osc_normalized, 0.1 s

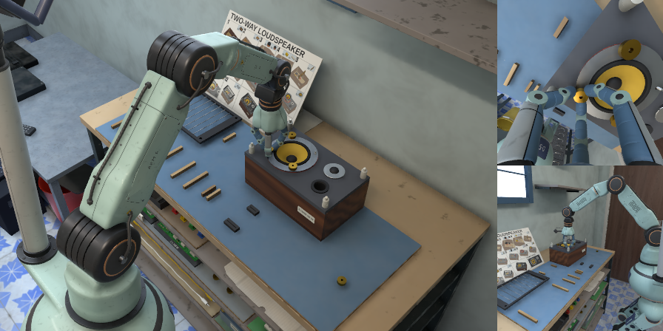R 536 94 153, 0 0 -100, 18 -98 0, 16, tips 0 -16 145, 15 7 146, -13 10 146. Base. Camera -233 -644 1115, 49 52 -70, 73 -68 0

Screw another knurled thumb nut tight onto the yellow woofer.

[0.000, 0.000, 0.000, 0.003, 0.008, -0.237, 0.98, 0.000, -0.006, 0.006, 0.007, 0.007, 0.006, -0.010, 0.000, 0.006, 0.000, 0.000, 0.000]
